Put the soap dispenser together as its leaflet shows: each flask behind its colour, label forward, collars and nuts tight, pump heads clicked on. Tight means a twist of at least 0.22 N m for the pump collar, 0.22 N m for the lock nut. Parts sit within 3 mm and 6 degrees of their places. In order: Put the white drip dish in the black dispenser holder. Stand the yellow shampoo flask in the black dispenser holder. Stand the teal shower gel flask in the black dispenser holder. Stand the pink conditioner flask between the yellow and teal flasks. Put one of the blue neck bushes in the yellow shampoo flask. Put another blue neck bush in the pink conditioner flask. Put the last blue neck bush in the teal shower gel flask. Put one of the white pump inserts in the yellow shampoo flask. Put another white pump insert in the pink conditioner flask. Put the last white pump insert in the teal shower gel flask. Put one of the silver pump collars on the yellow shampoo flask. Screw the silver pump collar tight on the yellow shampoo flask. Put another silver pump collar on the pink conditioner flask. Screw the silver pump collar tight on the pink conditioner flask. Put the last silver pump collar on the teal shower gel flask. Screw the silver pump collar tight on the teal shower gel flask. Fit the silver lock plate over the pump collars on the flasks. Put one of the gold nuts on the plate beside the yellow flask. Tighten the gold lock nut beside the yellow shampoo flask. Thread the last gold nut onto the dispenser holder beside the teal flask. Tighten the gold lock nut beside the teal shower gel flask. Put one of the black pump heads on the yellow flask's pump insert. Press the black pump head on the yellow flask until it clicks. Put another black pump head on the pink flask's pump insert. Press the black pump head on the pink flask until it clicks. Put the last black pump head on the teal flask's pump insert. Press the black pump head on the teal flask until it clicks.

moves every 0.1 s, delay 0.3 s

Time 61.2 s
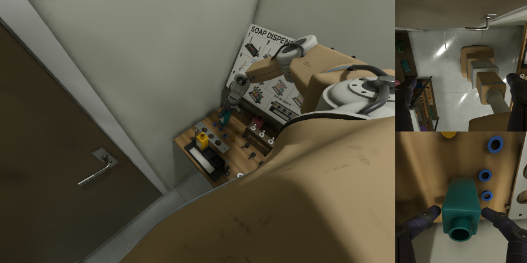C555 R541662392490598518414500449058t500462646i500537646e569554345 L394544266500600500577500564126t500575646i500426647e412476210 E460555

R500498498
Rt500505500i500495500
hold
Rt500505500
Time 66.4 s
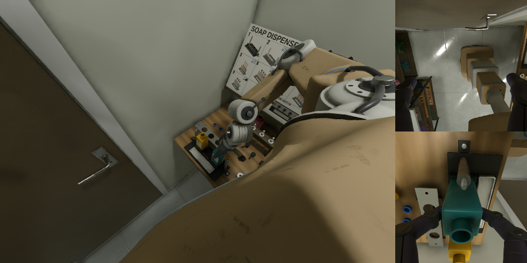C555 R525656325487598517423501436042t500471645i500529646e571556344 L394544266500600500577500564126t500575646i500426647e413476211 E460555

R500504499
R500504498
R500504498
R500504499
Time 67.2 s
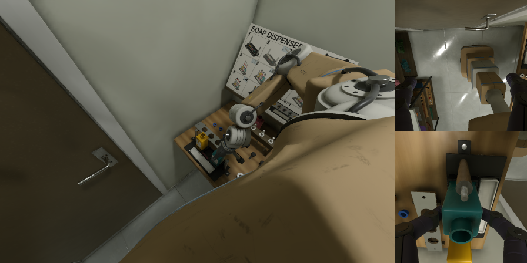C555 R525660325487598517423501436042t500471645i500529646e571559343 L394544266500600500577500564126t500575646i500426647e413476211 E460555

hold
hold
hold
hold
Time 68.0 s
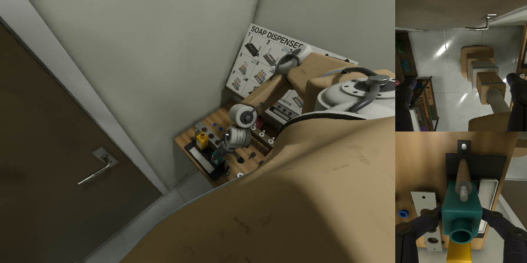C555 R525660324487598517424501436042t500471646i500529646e571559343 L394544266500600500577500564126t500575646i500426647e413476211 E460555

Rt500496500i500504500
hold
Rt500498500
Rt500498500
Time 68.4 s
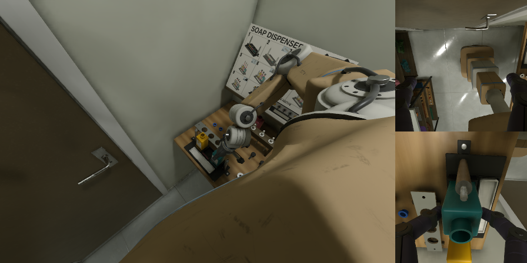C555 R525660324487598517424501436047t500468646i500532646e571559343 L394544266500600500577500564126t500575646i500426647e413476211 E460555

R500497498
R500487498
R500477499
R500473499
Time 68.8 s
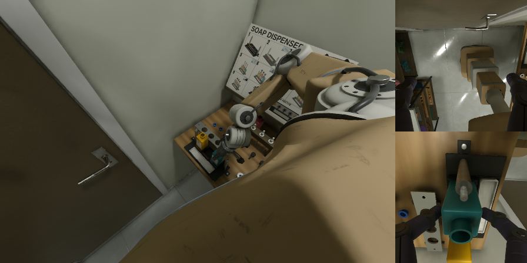C555 R525660324487598517424501436052t500465646i500534646e571559343 L394544266500600500577500564126t500575646i500426647e413476211 E460555

R500473503500502500500i500501500
R498482518499511502500
R497490533497519503500
R502490544496525504500
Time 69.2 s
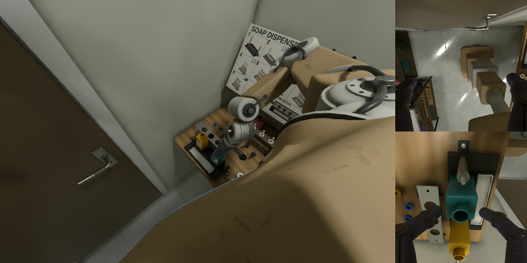C555 R525651325486598517423500436053t500465646i500534646e571555344 L394544266500600500577500564126t500575646i500426647e413476211 E460555

R510488548497529504500
R522487544500531500500
R532487535503530495500
R538489526508531490500e493493504
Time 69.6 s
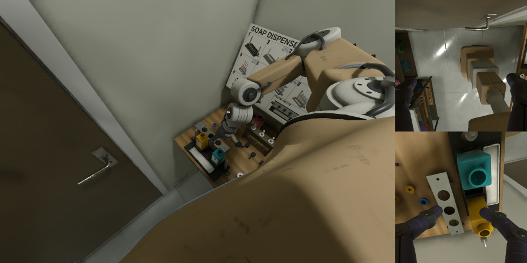C555 R526645343487598517406493467054t500465646i500535646e580547342 L394544266500600500577500564126t500575646i500426647e413476211 E460555

R542493520512530486500e481497509
R545496517516530484500e472504511
R546500515518529485500e466506511
R545503516521528486500e461510511
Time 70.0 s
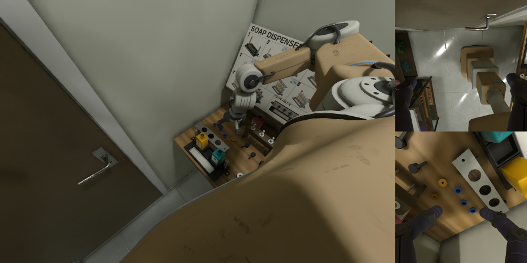C555 R540642355505597526400503507054t500465646i500535646e582544342 L393544266500600500577500564126t500575646i500426647e412476211 E460555

R544506517523526487500e458515509
R542510518525525489500e456522505
R538512520525522490500e459527501
R530511518522516491500e466529497
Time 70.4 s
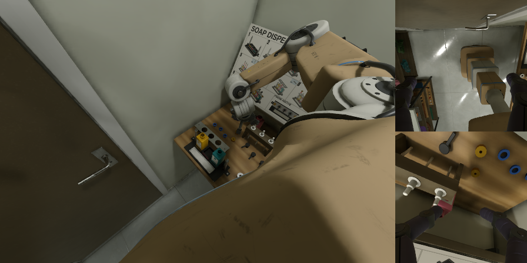C555 R564643364542580542418513556054t500465646i500535646e567548347 L394544266500600500577500564126t500575646i500426647e412476211 E460555

R522509513517510493500e476526495
R511505506509504496500
hold
hold
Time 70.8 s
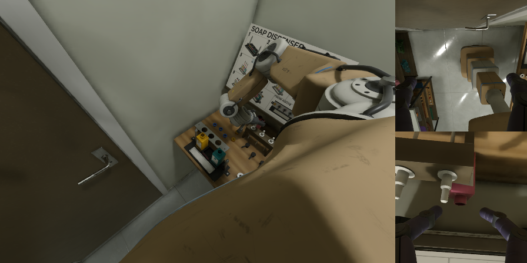C555 R578648373563559550437501578054t500465646i500535646e554559346 L394544266500600500577500564126t500575646i500426647e413476210 E460555

hold
hold
R500499499t500501500i500499500
R504502502t500505500i500496500
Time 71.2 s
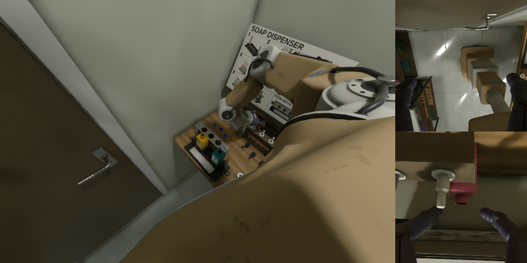C555 R579648373564557551437500578054t500465646i500535646e552560346 L394543266500600500577500564126t500575646i500426647e413476211 E460555

R507505504
R508507505t500505500i500495500
R508507505t500505500i500496500e510506497
R508505505i500496500e513505497
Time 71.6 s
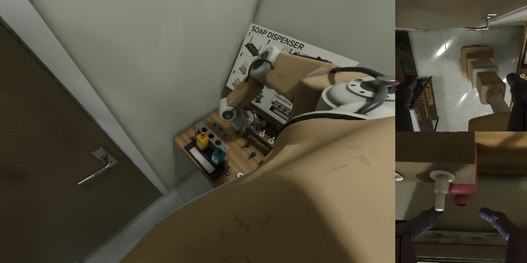C555 R580650375564557551437500578048t500468646i500532646e553561345 L394544266500600500577500564126t500575646i500426647e413476211 E460555

R507503504t500501500i500499500e510503498
R506502503t500505499i500491499e507502499
R506501503t500501500i500498500e507501499
R503500502t500507499i500490498
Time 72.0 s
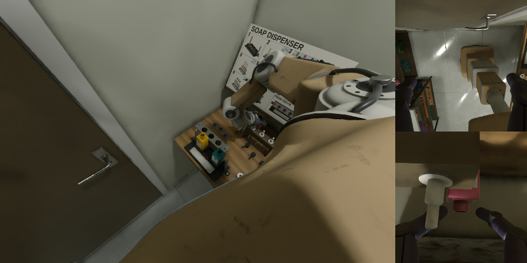C555 R583653377564557551437500578040t500473646i500529646e557563344 L394544266500600500577500564126t500575646i500426647e412476210 E460555

Rt500498501i500501501
Ri500502501
R500498498
Rt500499500
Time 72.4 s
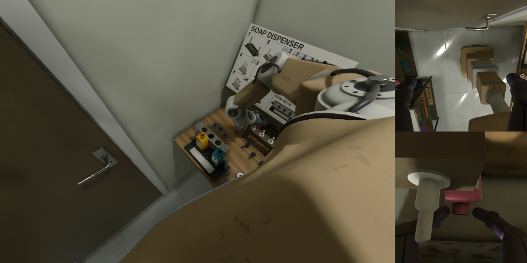C555 R585654379564557551437500578029t500477645i500523645e559564344 L394544266500600500577500564126t500575646i500426647e412476211 E460555

hold
R500498498
hold
R500498498
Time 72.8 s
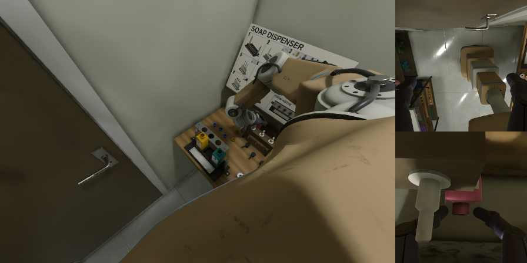C555 R585654379564557551437500578036t500473646i500526647e560564344 L394544266500600500577500564126t500575646i500426647e412476211 E460555

hold
hold
Rt500505500i500495500
R500498498
